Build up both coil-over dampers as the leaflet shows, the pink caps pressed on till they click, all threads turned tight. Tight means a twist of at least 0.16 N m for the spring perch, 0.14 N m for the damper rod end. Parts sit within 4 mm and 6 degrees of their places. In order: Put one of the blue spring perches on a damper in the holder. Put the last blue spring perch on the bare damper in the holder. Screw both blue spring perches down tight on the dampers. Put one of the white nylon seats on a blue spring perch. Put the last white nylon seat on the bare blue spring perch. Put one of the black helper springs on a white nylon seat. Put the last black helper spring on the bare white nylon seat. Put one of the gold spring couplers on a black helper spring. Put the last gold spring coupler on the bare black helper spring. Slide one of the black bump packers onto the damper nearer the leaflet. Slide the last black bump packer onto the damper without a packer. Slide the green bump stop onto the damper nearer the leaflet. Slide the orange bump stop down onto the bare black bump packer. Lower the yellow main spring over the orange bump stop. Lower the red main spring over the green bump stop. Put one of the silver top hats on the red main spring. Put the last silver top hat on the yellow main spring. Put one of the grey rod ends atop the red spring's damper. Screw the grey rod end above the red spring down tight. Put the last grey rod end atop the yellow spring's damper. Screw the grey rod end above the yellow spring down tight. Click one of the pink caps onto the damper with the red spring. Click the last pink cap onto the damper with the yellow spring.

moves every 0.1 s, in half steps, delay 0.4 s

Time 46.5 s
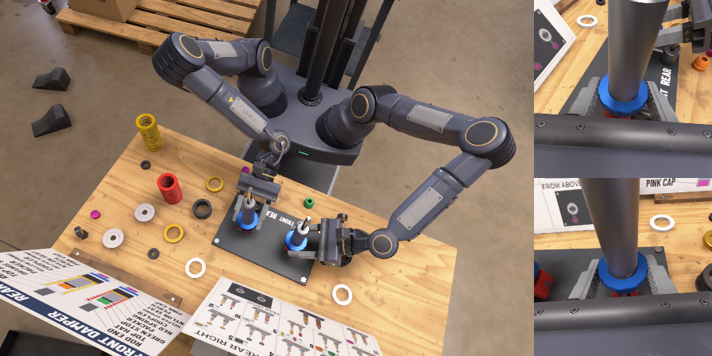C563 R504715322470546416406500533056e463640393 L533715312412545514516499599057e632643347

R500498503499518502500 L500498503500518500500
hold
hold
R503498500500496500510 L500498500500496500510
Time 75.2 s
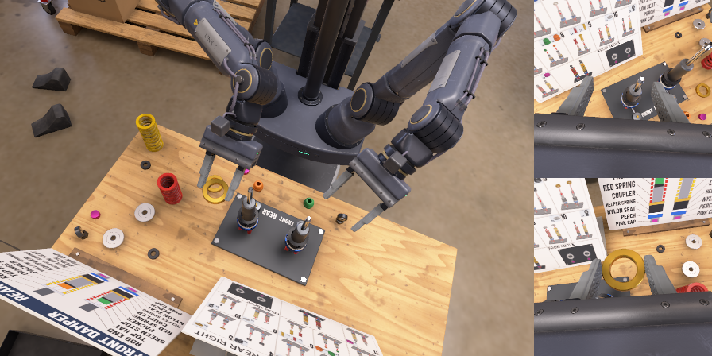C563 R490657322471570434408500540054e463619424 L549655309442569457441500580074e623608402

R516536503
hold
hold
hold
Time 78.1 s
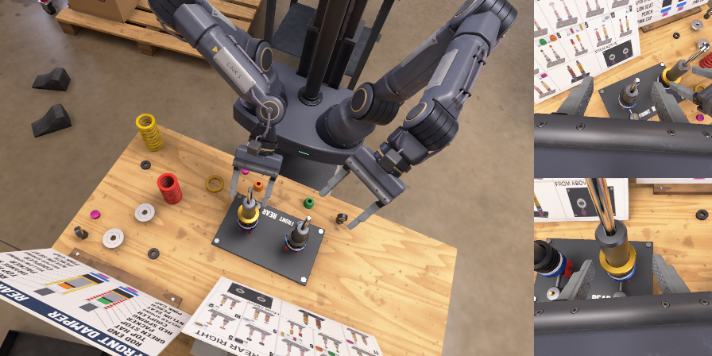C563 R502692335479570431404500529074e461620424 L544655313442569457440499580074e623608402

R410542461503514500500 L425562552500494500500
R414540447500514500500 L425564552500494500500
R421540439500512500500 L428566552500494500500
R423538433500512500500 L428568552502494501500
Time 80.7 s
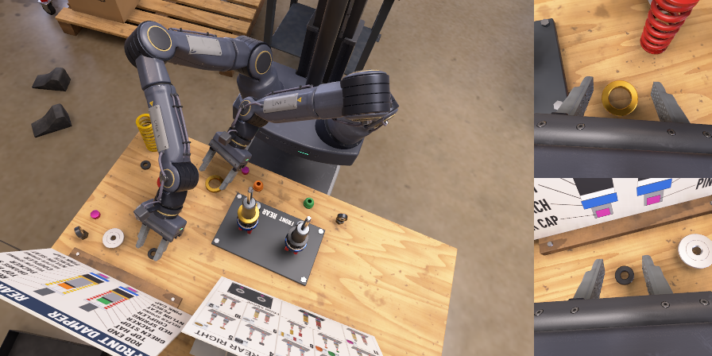C563 R441719304462572442417500556048e445645407 L478719358450570448428500569074e561627362

L503514503
L503530503
L503538503
L503534503500500500470
L503522503
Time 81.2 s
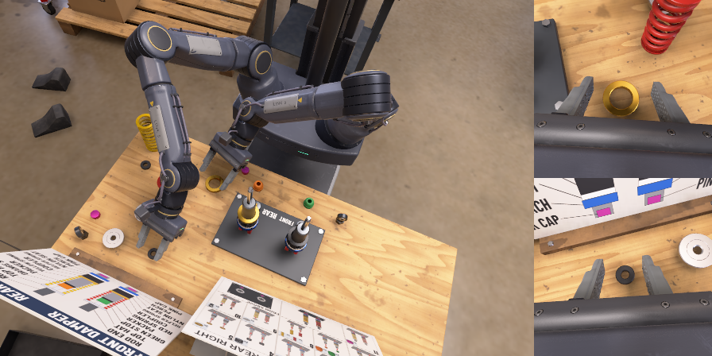C563 R442719304461572442417500555048e445645407 L479719358450570448428500569074e561628362

L502510501
hold
hold
hold
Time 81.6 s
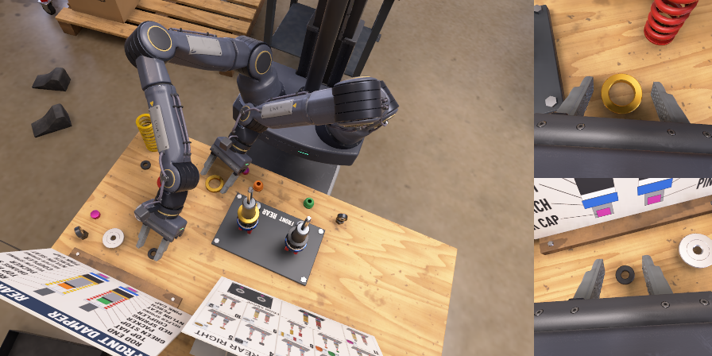C563 R442719304462572442417500556048e445645407 L479726358450570448428500569074e557631361

L504498501
L506494505
L514484512
L529464519
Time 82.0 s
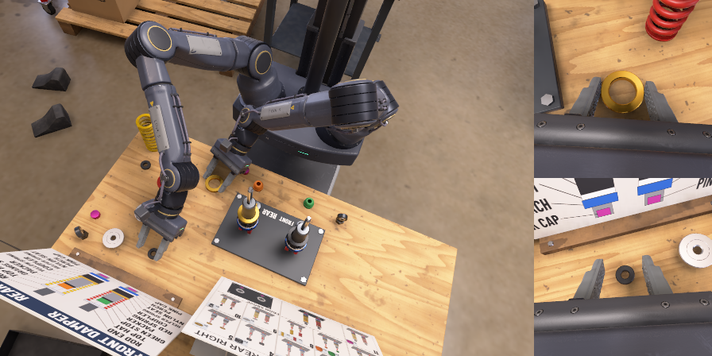C563 R442719304462572442417500555048e445645407 L479727358450570448428500569055e557632360

L545444521500504500500
L554426504500508500500
L558418478500510500500
L556416458500512500500
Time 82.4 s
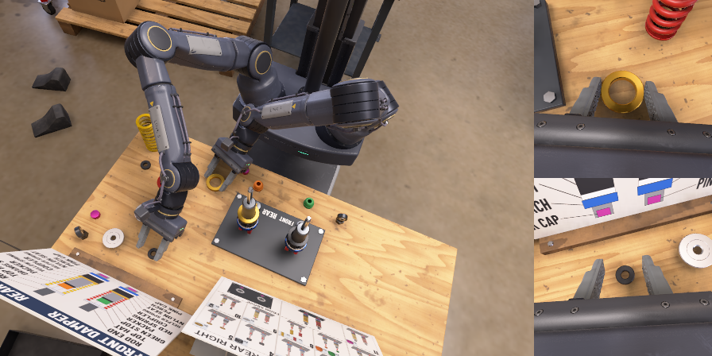C563 R442719304462572442417500556048e445645407 L480726359450570448428500569054e558631361

L553418448500514500500
L550418446500516500500
L552416444500516500500
L549416444500516500500
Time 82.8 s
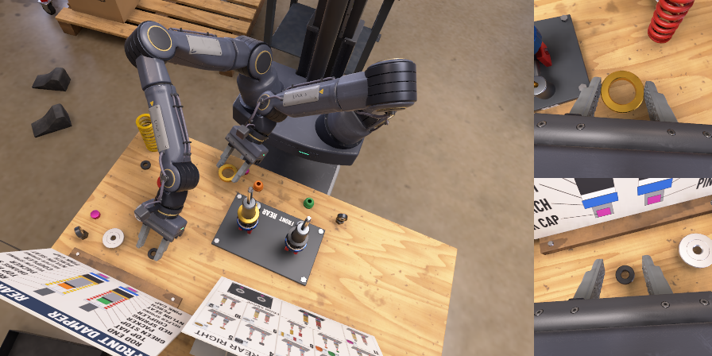C563 R442719304462572442417500555048e445645407 L492709358447570452432500574054e583617366

L548418446500516500500
L548422449498516499500
L547426450498516499500
L548424449500516500500
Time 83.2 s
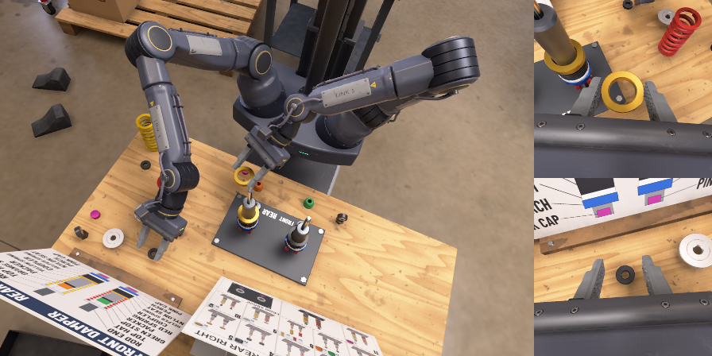C563 R442719304461572442417500555048e445645407 L502694348443570457440499580054e602612373

L549424447500516500500
L556422442499516502500
L558426439499516502500e523506506
L561446436500516500500e520512485
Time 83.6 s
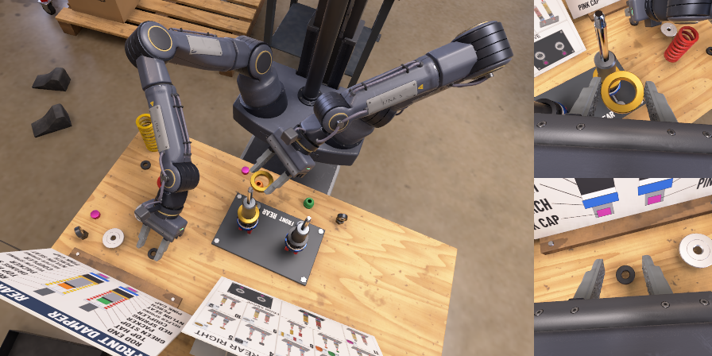C563 R442719304461572442417500555048e445645407 L513675335438570465451500587054e621611383

L567468429500514500500
L556502442500512500500
L534538466500508500500
L516540484
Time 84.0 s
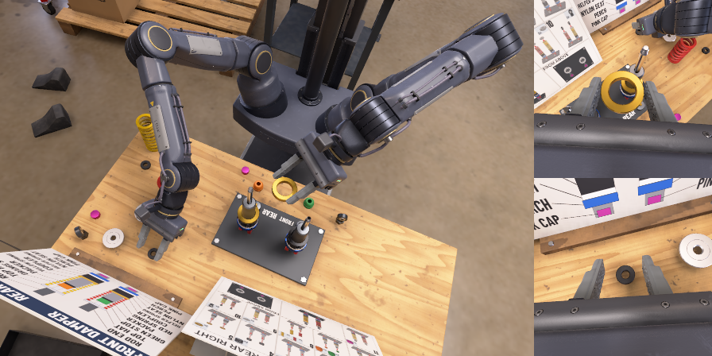C563 R442719304461572442417500555048e445645407 L525659322434569472461500592054e626612386

L507520495
L502502504498500499500
L502498504
hold
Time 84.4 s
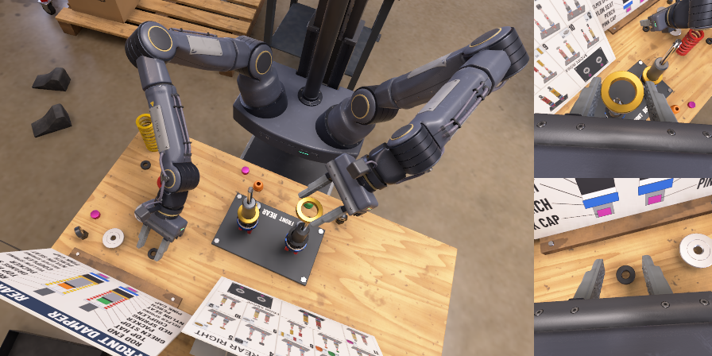C563 R442719304461572442417500555048e445645407 L534660311432570477468499595054e629615381

R500510500 L502516501
R499524502 L502540504
R500534503e491522492 L500564503
R500536503500500500470 L500580503
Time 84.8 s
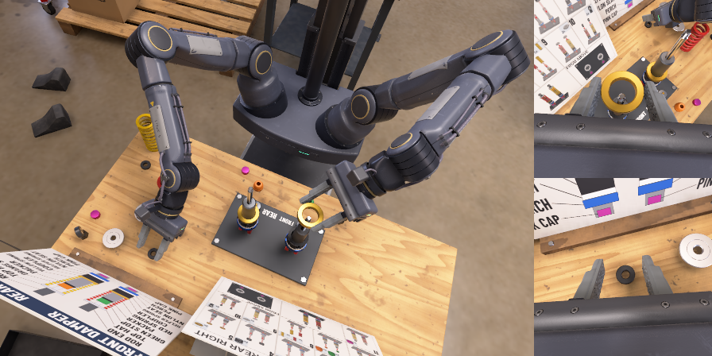C563 R442719304461572442417500555048e445645407 L535663311432570477468500595054e629616381

R500526503 L500576503
R500512503 L502560504
L502558504
L503562503
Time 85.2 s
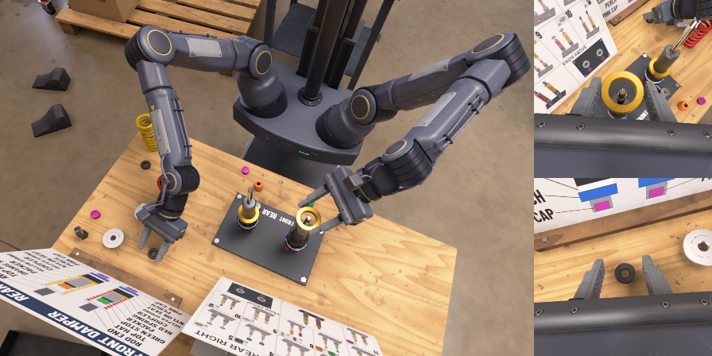C563 R442724304462572442417500555048e444648406 L535671311432570477468500595054e630617379

L502562501
L499558502
R499494502 L500540503
R499484502 L500520503500500500520
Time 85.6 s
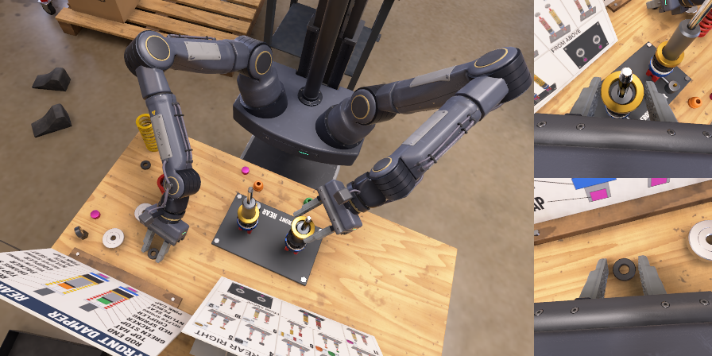C563 R442727304462572442417500555029e443650405 L535688311432570477468500595054e632621371

R506460502
R517434501499498502500 L502498501
R536414504500494500500
R551406504500492500500e519458518
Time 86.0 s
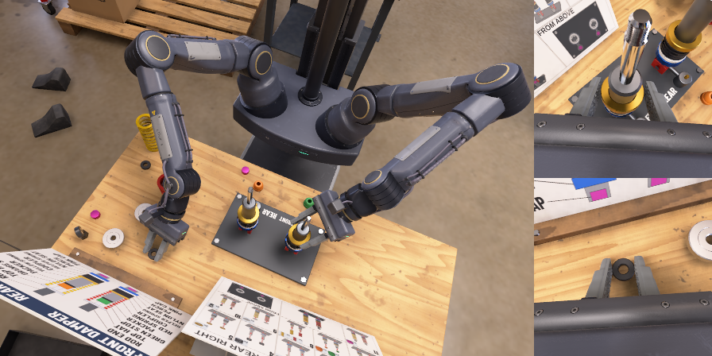C563 R442727304462572443417500555029e444649405 L535699311432570477468500595054e632624366

R561406504500492500500e521462515 L515494507
R564408504500492500500e524464512 L538488514
R566406505500492500500e525466510 L563488521502500491500
R566406505500492500500e526470509 L576492527507502480500
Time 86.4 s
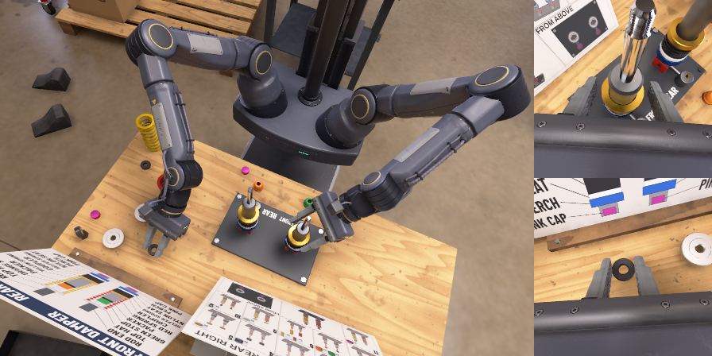C563 R445715304463572441416500554029e446643408 L535699311432570478469500595072e632624366

R567410504500492500500e527472505 L579498527510502469500
R568412502500490500500e527476502 L575504523512502463474
R573416503500490500500e528478497 L571510520512502463500
R581420505500490500500e530480492 L569514521514502462500
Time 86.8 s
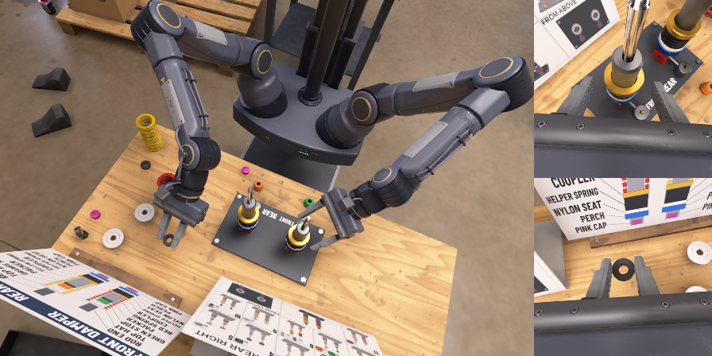C563 R459694305466572439413500549029e451634412 L543697313434571478468500595074e635622373

R589432506500492500500e533484486 L567514519512502461500
R596440507500492500500 L570514519512502461500
R601456506500490500500 L570514519511502462500
R610470508500490500500 L574512520511502462500
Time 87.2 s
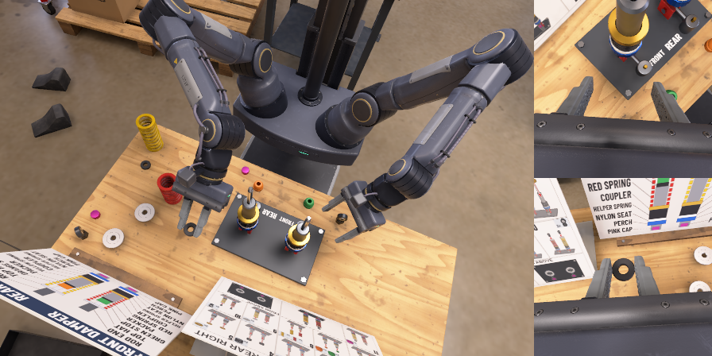C563 R474675306470572437409500542029e457629413 L559699318453587485470500595074e632616383

R610486508500492500500 L569512521511502465500
R610496508498492499500e544502463 L558512517509500471500
R613502508498490499500e547506459 L539510512505500481500
R610508508500492500500e553506461
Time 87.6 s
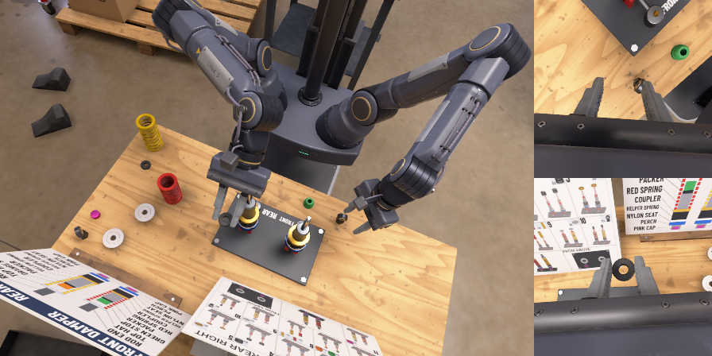C563 R498662307475572435406499535029e468625407 L576702322482598495471500596048e629614384

R600510508500494500500e553506464
R580512507e547508472 L500498503
R550508505498498499500e531506482
R520504504
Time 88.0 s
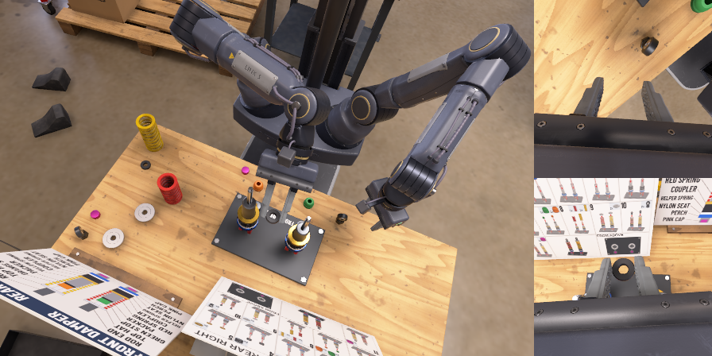C563 R519661308479572434405500530029e475625401 L586705325499600500472500596048e629615383

hold
hold
hold
hold
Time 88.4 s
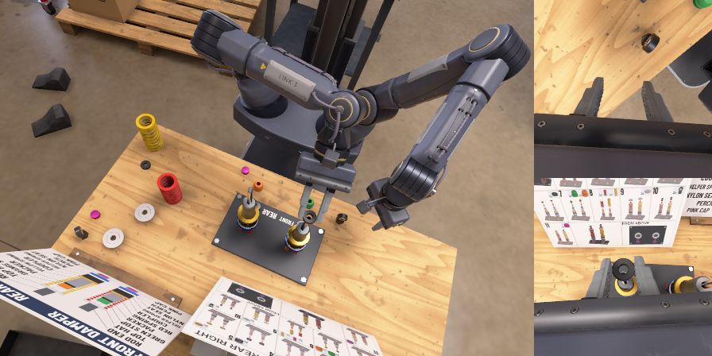C563 R537664309481572433404500527029e486626395 L587705325500600500472500596048e629615383

R497498503 L497498503
R496498505 L496500505
R496498505 L496500505
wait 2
R497500503
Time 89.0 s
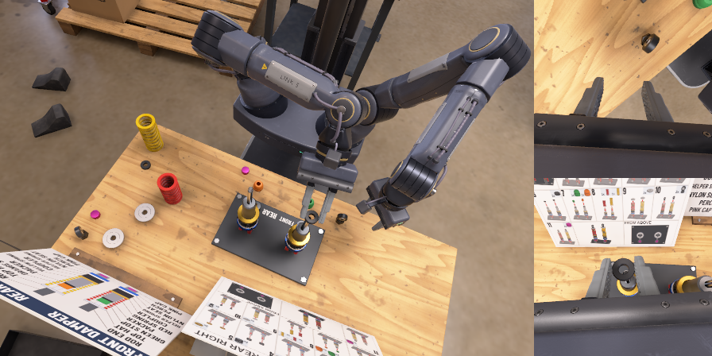C563 R537664309481572433404500527029e485626395 L587705325500600500472500596048e629615383

R498504506
R499512504
R497520503
R497524503
R500528503
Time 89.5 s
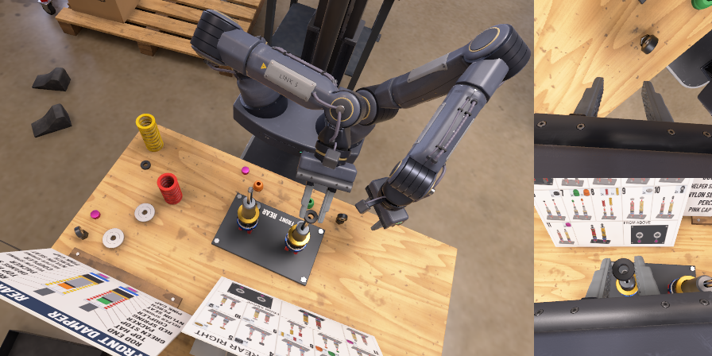C563 R537664309481572433404500527029e485626396 L586705325500600500472500596048e629615383

R500542503
R499556502
R499560502e494518482
R499554502
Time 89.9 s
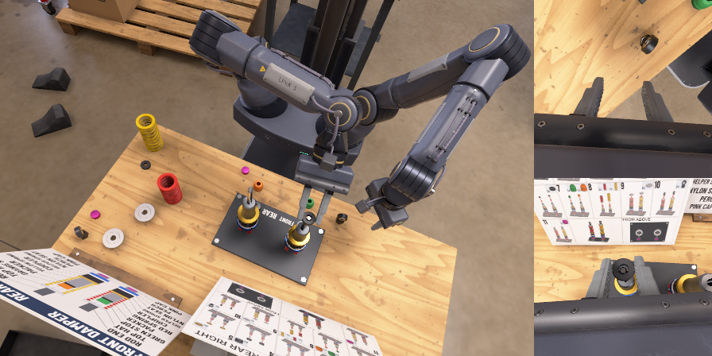C563 R536669310481572433404500527029e484627395 L586705325500600500472500596048e629615383

R499536502
R497516503500500500520
hold
R499500502
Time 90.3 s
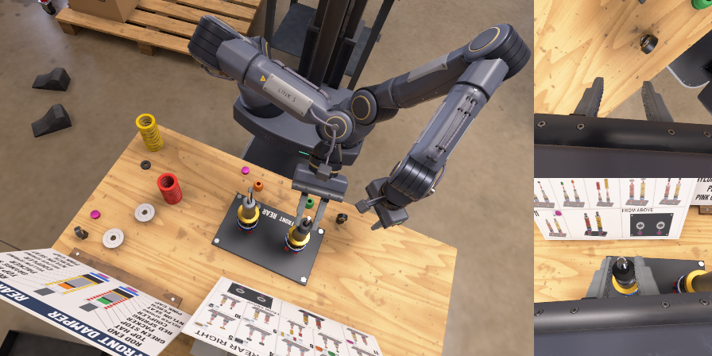C563 R537681310481572433404500527028e483630392 L586705326500600500472500596048e629615383

hold
R501496506
R505492525
R506486546500502500500 L496498505
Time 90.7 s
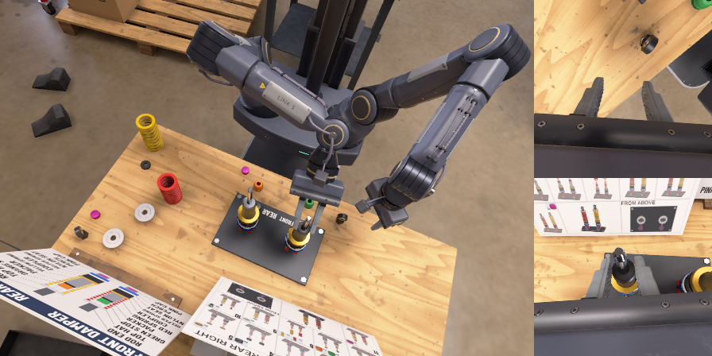C563 R536685310481572433404500527042e483630392 L586705325500600500472500596048e629615383

R495486574500508500500 L480504515
R479494594500516500500e484468544 L458512525
R453508594500522500500e476472548 L438522534
R429522582500528500500e473476548 L426528539e498520452
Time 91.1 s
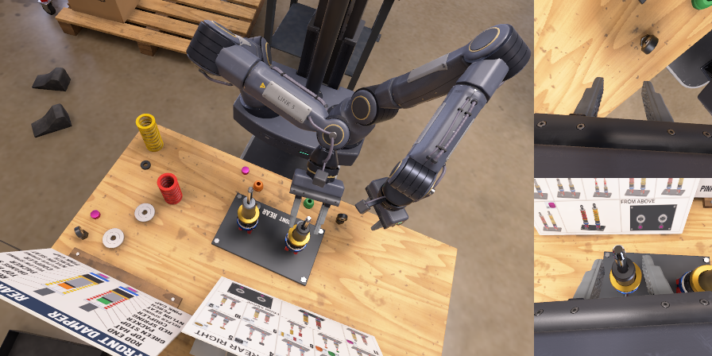C563 R537684311481572433404500527048e483629393 L586705325500600500472500596048e629615383

R416530576502530501500e473480548 L419532544
R413530573502532501500e473482548 L418532546
R413530573500534500500e477484546 L420532546
R413530573501536498500e479484547 L422532544500500500500
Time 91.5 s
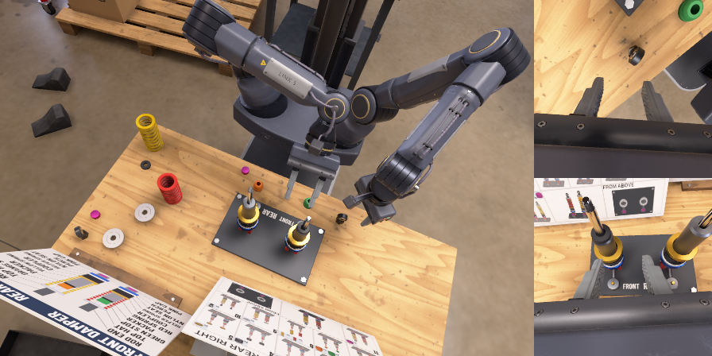C563 R533683329475572435407500536048e480623402 L578708330500600500472500596048e628615380

R412530568503534500500e480488543 L435526537
R408532564502536501500 L450522529
R407530558500536500500 L474512515
R406530554500536500500
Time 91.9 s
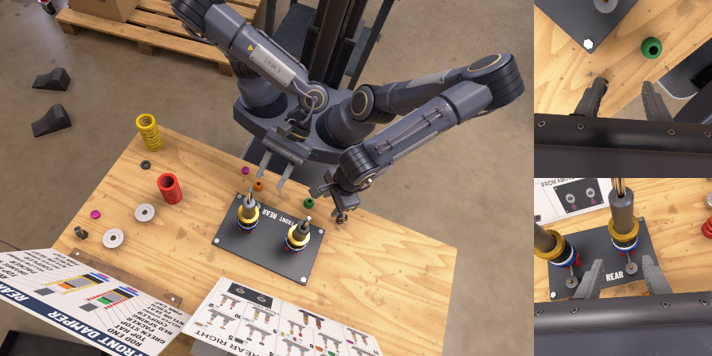C563 R515690344460571442418500557048e474618413 L561715339500600500472500596048e625620367

R404530550500536500500
R403530542500536500500 L502498501
R398530535500536500500e476508519
R395530530502536501500
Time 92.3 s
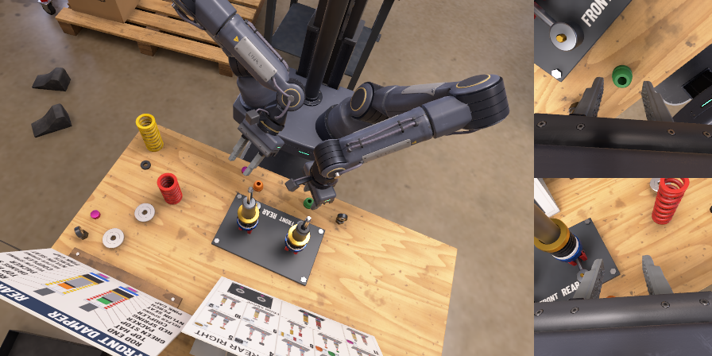C563 R495697358447572455435500576048e470616423 L550720345500600500472500596048e618624359

R396530522502534501500
R398528516500532500500
R399528515500532500500
R398530514499532502500
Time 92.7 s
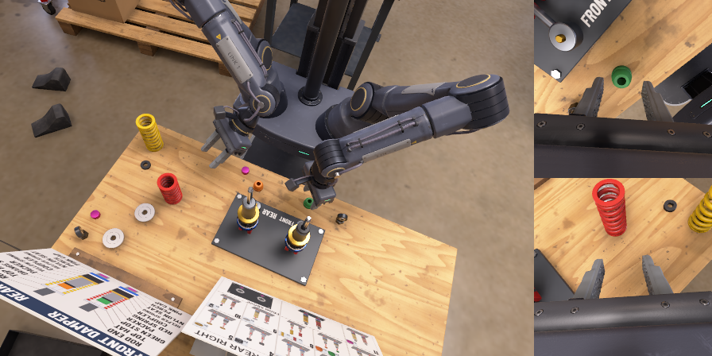C563 R473704367437572471458500591048e466616429 L550720345500600500472500596048e618624359

R399530512499530502500
R402528512500526500500e467526493
R413526511500522500500
R433522509499516502500
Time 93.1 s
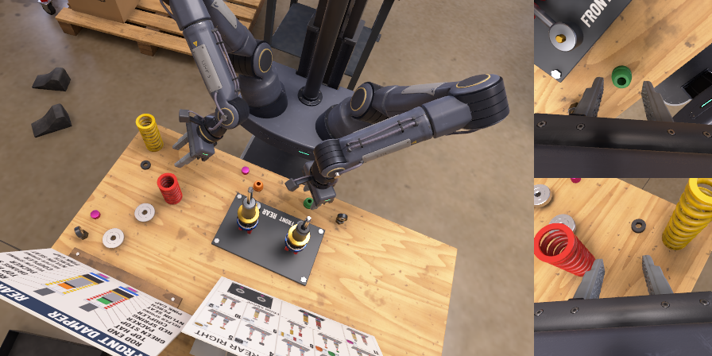C563 R448711371432572490485500599048e460619430 L550720345500600500472500596048e618624359

R465510505499508502500
R489502501
hold
R502498501
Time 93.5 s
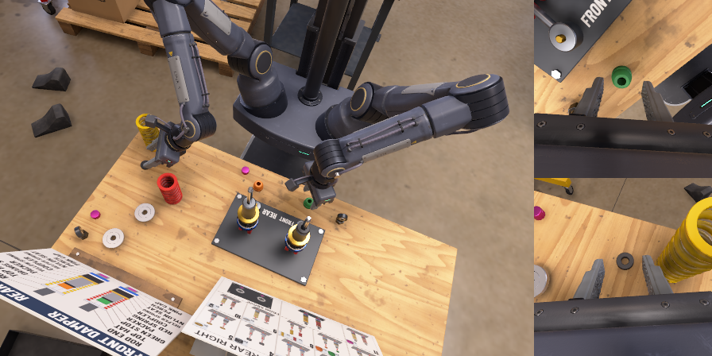C563 R430717373431572502502499600048e455623429 L550720345500600500472500596048e618624359

hold
hold
R503498500
R504498498
L503500500
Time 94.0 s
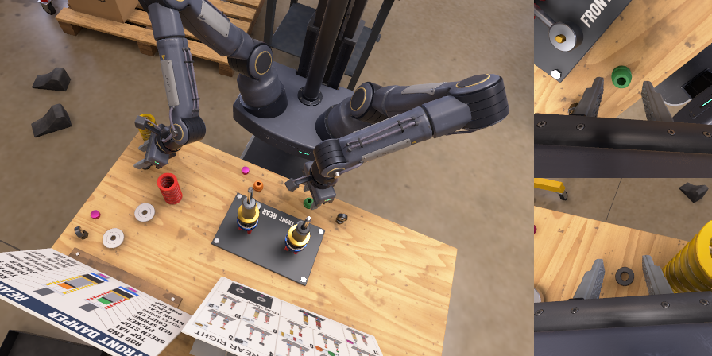C563 R425718374431572504506500600048e453624428 L550720345500600500472500596048e618624359

hold
hold
hold
R502516504
R502532504
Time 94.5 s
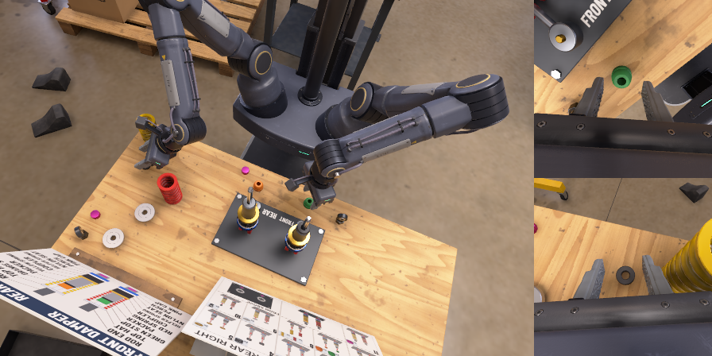C563 R425718373431572504506500600048e453624428 L550720345500600500472500596048e618624359

R500540503
R502536501500500500470
R503524503
hold
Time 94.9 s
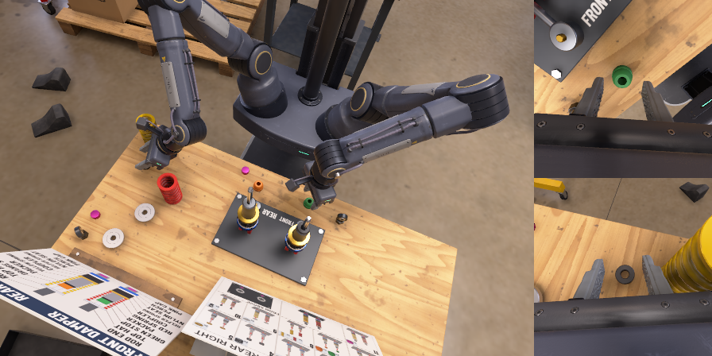C563 R425722373431572504506500600048e452626426 L551720345500600500472500596048e618624359

R502500501
hold
hold
hold
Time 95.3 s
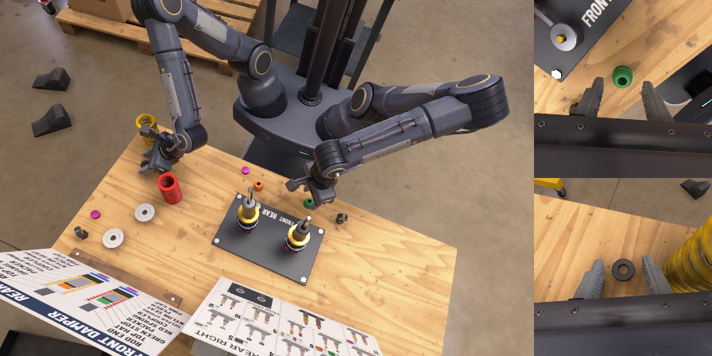C563 R426727374431572504506500600042e450629423 L550720345500600500472500596048e618624359

R502492501
R503480500
R509452495500494500500
R520430488500488500500
R539418475500478500500
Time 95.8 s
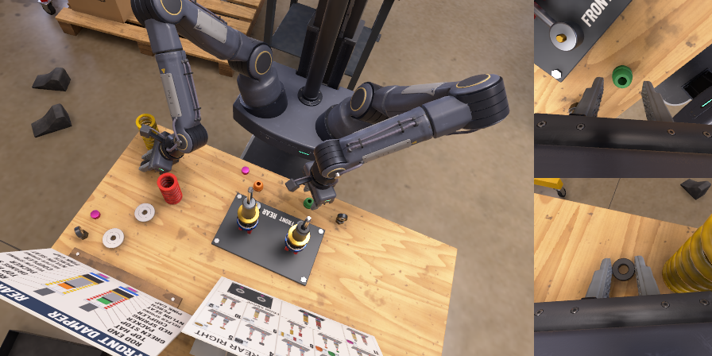C563 R426727374431572504506500600029e450629423 L550720345500600500472500596048e618624359

R555414462500470500500e532466540
R564414457500464500500e530470538 L500498500
R566418456500462500500
R566420456500462500500
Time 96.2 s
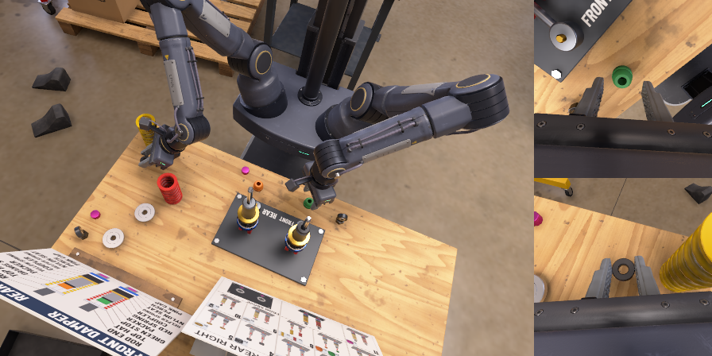C563 R430714370431572498497500600029e456622430 L550720345500600500472500596048e618624359

R563424459500462500500
R562426460500462500500
R563424459500460500500
R563426459500460500500
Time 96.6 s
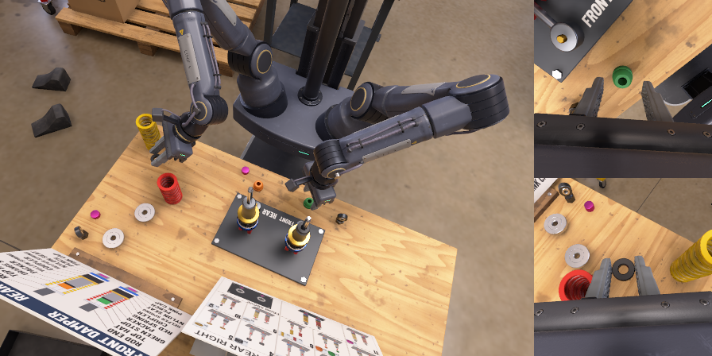C563 R444696361434572479469499595029e463615438 L550720345500600500472500596048e618624359

R562428460498462499500
R565428460498462499500
R566428461500462500500
R567432460500462500500
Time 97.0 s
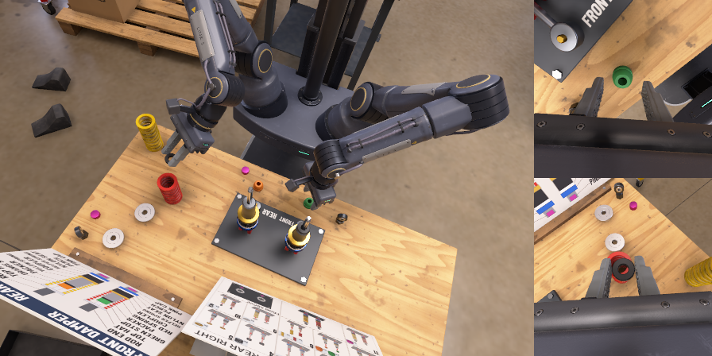C563 R457680352443572461443499582029e468612445 L550720345500600500472500596048e618624359

R573432456500462500500
R581438453500462500500e487508469
R589452449498462499500e484512453
R594476446498462499500e487516437
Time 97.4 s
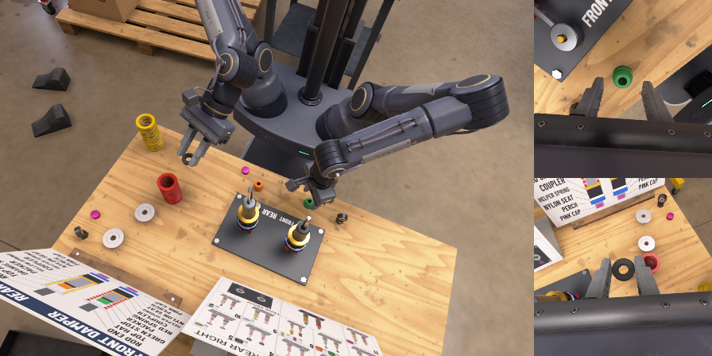C563 R472665343456572447422499563029e470611447 L550720345500600500472500596048e618624359

R597500446499466502500e492516425
R585512451499476502500
R568512463498486499500
R537508481498494499500
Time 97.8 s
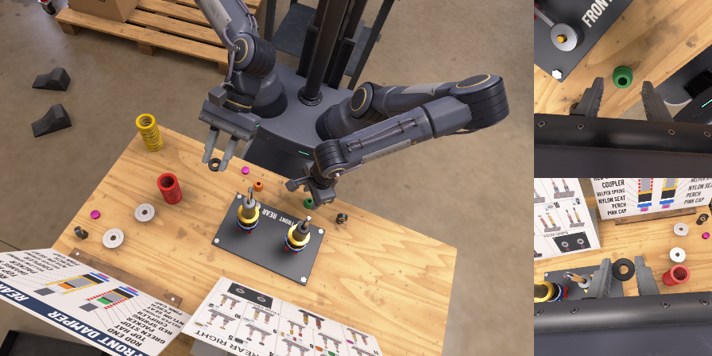C563 R488655333471572437409500542029e468613440 L550720345500600500472500596048e618624359

R511502496
hold
hold
hold
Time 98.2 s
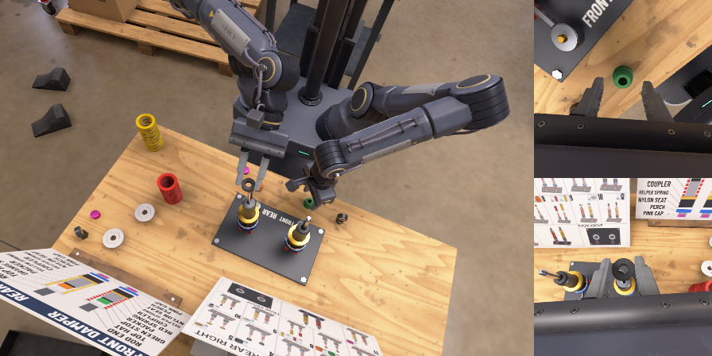C563 R505658323481572434404500527029e468616424 L550720345500600500472500596048e618624359

hold
hold
R497500503
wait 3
R502500504
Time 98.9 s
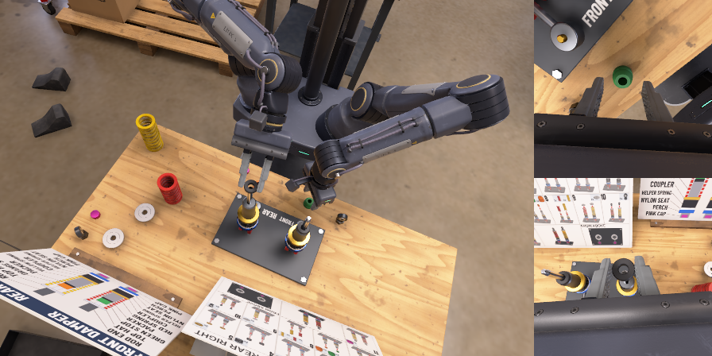C563 R504658323481572433404500527029e468616425 L550720345500600500472500596048e618624359

R502504504
R502512504
R500522503
R500526503
R500530503
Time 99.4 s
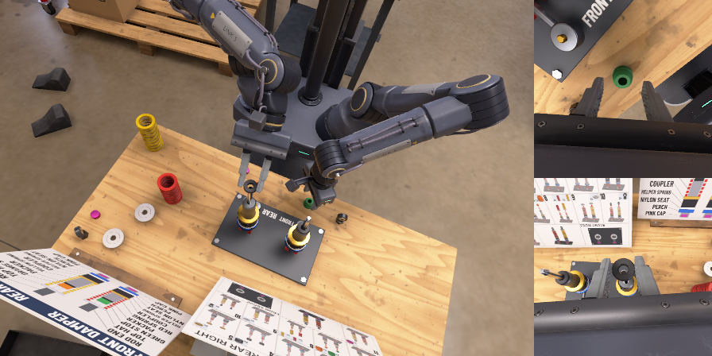C563 R504659323481572433404500527029e468616425 L550720345500600500472500596048e618624359

R500546503
R500564503
R500568503e491512482
R500560503
